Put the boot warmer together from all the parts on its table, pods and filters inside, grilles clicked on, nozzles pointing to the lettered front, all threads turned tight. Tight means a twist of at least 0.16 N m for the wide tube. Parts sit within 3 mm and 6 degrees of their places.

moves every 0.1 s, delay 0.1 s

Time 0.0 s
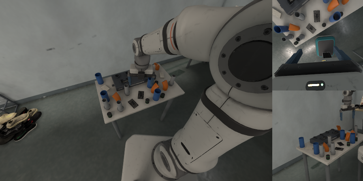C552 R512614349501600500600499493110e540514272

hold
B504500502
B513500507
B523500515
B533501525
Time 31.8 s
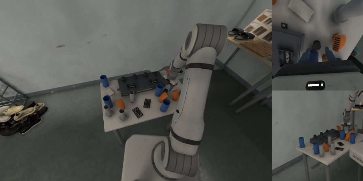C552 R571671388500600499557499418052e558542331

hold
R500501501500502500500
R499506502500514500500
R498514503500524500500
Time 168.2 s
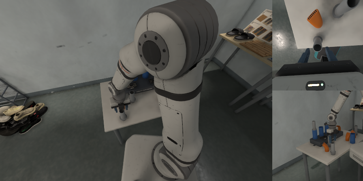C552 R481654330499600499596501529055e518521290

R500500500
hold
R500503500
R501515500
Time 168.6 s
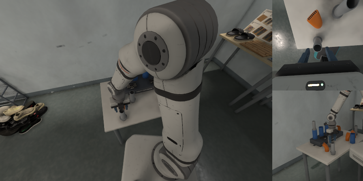C552 R481654330500600499596500528055e518521290

R501529500
R500536500
R500534499
R500525499
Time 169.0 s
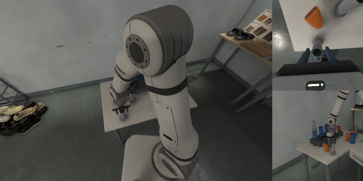C552 R481664330500600499596500529055e512525297

R500515500
R500506500
R501502500
R500500500
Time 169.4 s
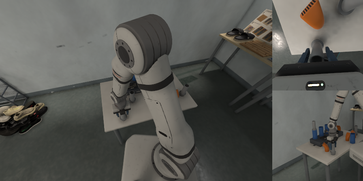C552 R481672330500600499596500529055e507529302

R500500500500500500471
hold
hold
hold
hold
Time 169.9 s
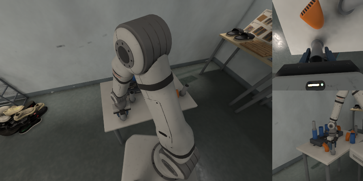C552 R481672330500600499596500529045e507529302

hold
hold
hold
R500498500
R500493500
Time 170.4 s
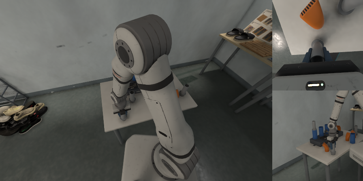C552 R482672330500600499596500529035e507529302

R500486500
R500479500
R500474500
R500474500
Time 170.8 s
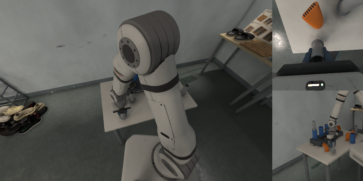C552 R481666330500600499596500529035e510526298

R500479500
R500488500
hold
hold
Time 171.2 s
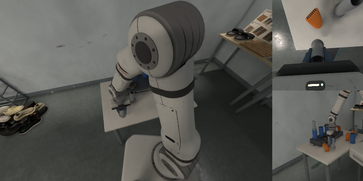C552 R482658330500600499596500529035e516522292

hold
R501480506
R503460515
R507452530
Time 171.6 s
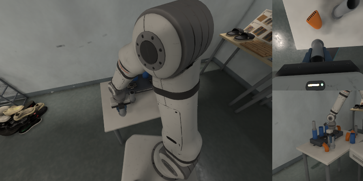C552 R482652331500600499596500529035e518521291

R509457545
R511465557
R513472561500501500500
R514479564
